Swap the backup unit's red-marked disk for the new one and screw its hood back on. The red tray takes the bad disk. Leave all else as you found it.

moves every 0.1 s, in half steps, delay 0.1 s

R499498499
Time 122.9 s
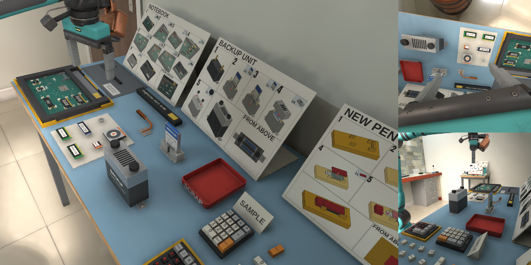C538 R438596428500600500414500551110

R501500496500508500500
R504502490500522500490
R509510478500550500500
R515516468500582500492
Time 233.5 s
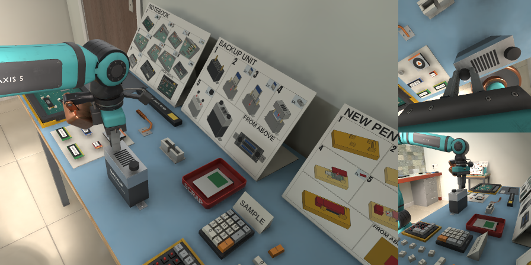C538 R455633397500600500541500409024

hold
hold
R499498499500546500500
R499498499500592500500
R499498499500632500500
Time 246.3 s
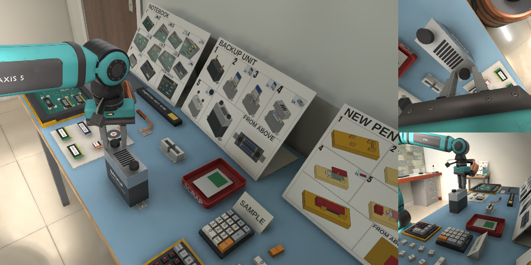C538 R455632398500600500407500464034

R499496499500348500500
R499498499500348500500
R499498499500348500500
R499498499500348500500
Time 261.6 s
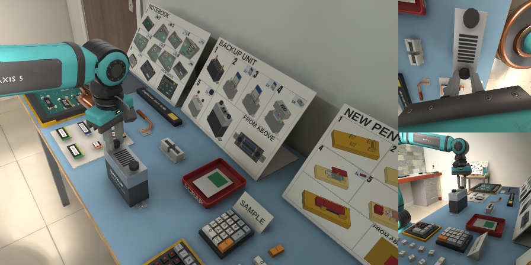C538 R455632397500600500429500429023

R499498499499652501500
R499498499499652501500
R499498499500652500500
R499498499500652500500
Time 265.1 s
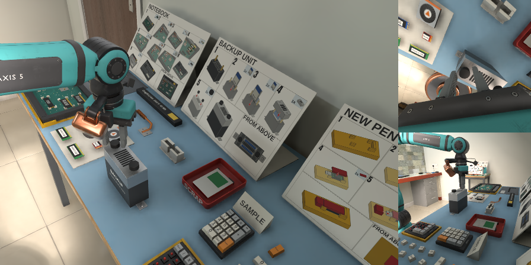C538 R455630397500600500600500501036

R500472497500360500500
R504474493500356500500
R508478485500356500500
R514484478500358500500
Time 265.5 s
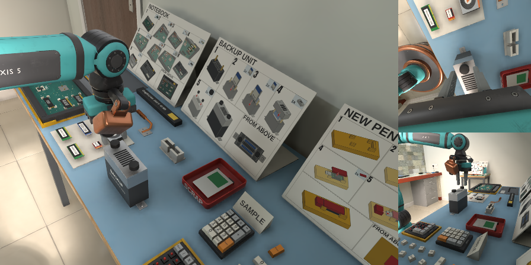C538 R455627397500600500578500562039

R521490471501360501500
R524494465503362500500
R525496463501362499500
R526498462501362499500
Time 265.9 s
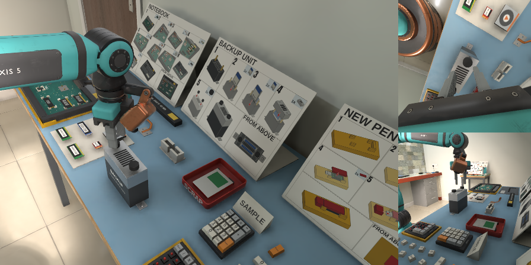C538 R459625393499600500502500600039

R526498462501362499500
R528498460500362500500
R528498460500362500500
R528498460500362500500
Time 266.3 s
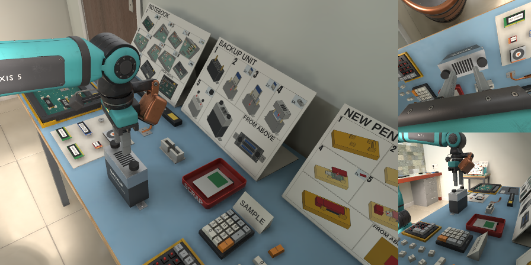C538 R463625387500600500433500574039

R526498462500364500500
R525498463501362499500
R522500466501360499500
R520504472501358499500
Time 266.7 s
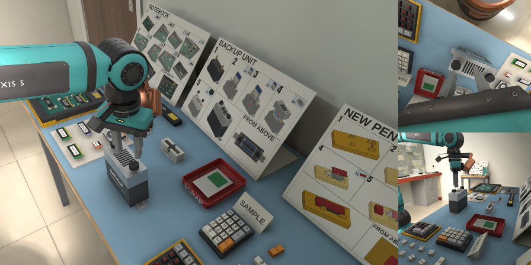C538 R468625381500600500400500508039

R513510480500356500500
R509514487500356500500
R504518493500356500500
R500520497500356500500
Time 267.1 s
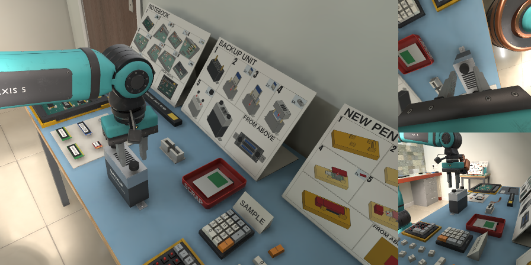C538 R470627378500600500418500442039

R497522497500356500500
R496522499500366500500
R497520500500382500500
R499514499500412500500
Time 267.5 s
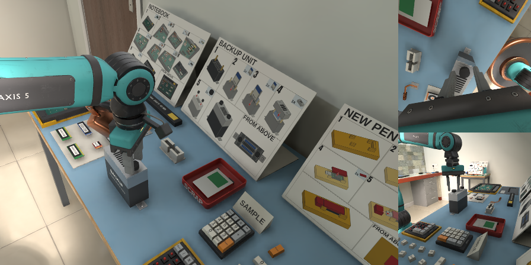C538 R470631378499600500492500400039

R499506499500446500500
hold
hold
hold
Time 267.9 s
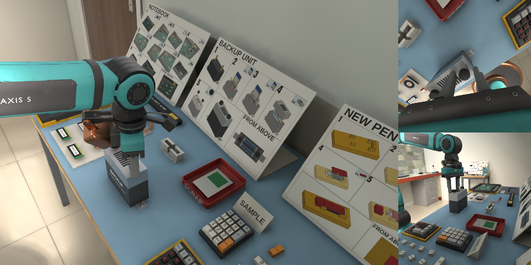C538 R470632378499600500522500402039

hold
R499498499500500500461
hold
hold
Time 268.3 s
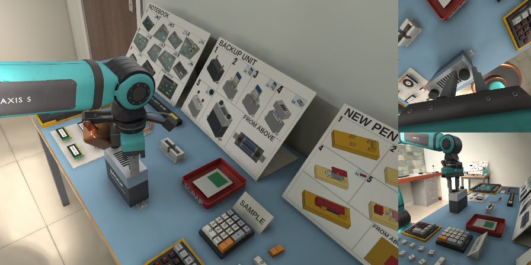C538 R470632378499600500523500403025

R499498499
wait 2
R499498499499548499500
R499498499499594499500
R499498499499632499500
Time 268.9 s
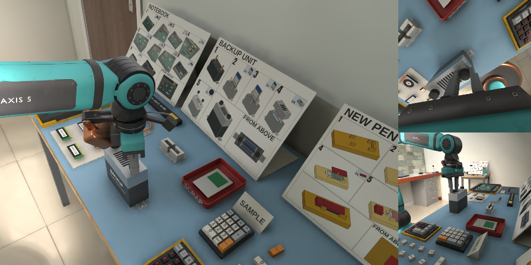C538 R470632378499600500519500402023

R499498499499646499500
R499498499500650500500
R499498499500652500500
R499498499500652500500
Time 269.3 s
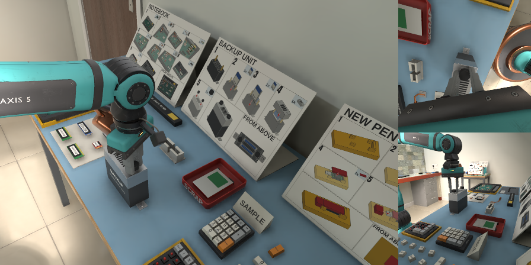C538 R470632378500600500438500421023

R499498499499652499500
R499498499500652500500
R499498499500652500500
R499498499500652500500
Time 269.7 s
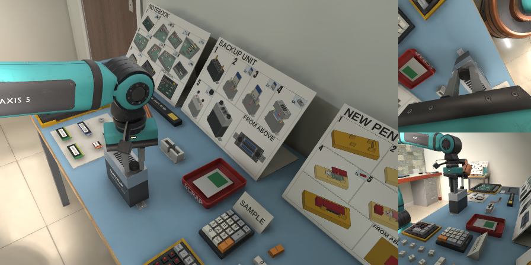C538 R470632378500600500401500483023

R499498499500652500500
R499498499500652500500
R499498499500652500500
R499498499500652500500
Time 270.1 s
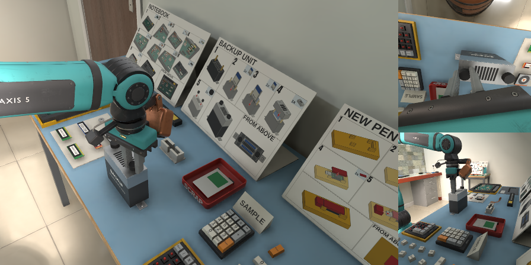C538 R470633378500600500428500570023

R499498499500652500500
R499496499500652500500
R499496499500652500500
R499496499500652500500
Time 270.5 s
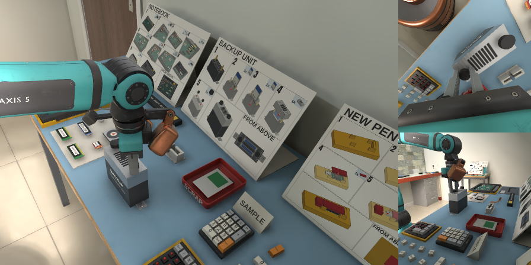C538 R470633378500600500504500600023

R499496499500652500500
R499496499500652500500
R499496499500652500500
R499496499500652500500
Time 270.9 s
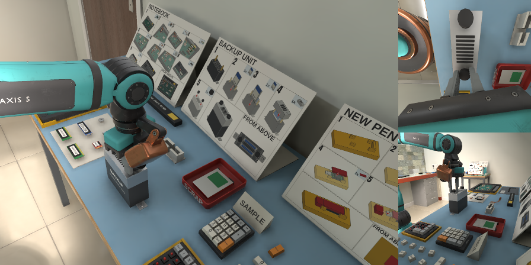C538 R470633378500600500577500564023

R499496499500652500500
R499496499500652500500
R499496499500644500500
R499496499500606500500
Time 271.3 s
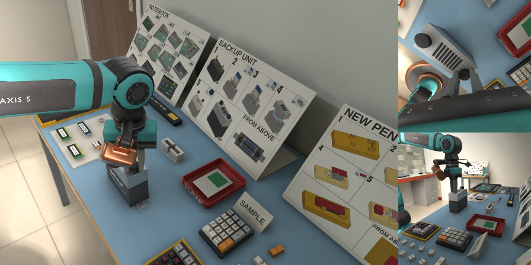C538 R470633378500600500599500486023

hold
R499496499500524500500
hold
hold
